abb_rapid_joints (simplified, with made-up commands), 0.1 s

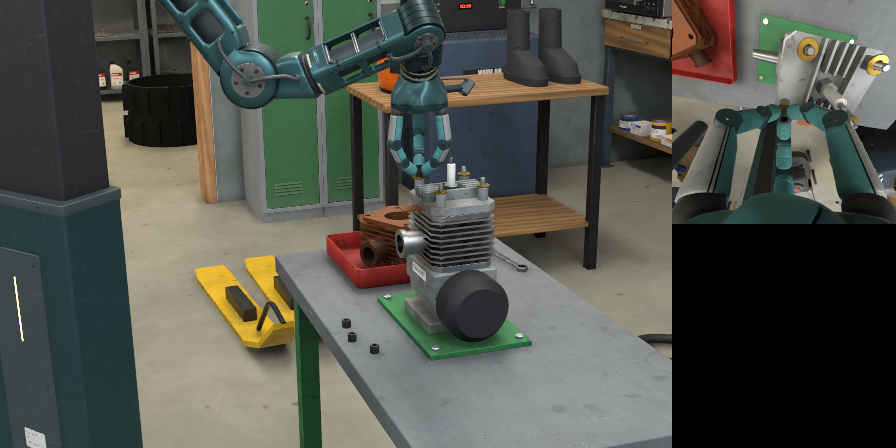R joints 61 29 84 43 -109 104, 358 -356 260, 0 0 -100, -85 -52 0, 10, tips 0 -14 150, 11 7 151, -11 6 152. Torso joints 828. Base. Camera -1030 -1164 664, 78 55 -30, 57 -82 -3
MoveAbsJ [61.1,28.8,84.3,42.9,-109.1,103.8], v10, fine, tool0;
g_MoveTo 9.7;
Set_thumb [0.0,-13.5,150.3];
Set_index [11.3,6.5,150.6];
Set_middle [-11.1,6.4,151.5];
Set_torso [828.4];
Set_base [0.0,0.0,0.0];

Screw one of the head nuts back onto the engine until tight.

MoveAbsJ [60.6,25.6,90.1,39.1,-100.9,117.6], v300, fine, tool0;
g_MoveTo 0.0;
Set_thumb [0.0,-6.9,147.2];
Set_index [0.4,0.0,144.1];
Set_middle [1.2,-1.2,143.9];
